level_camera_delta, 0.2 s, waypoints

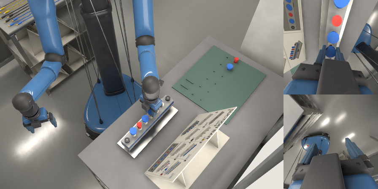R -500 1063 516, 0 100 0, -96 0 -27, 94. L 2 1067 587, 0 100 0, -74 0 67, 32. Base. Camera 1207, -3 84 54, 100 4 0

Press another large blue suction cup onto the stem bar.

L500506500500500500468 B500500500
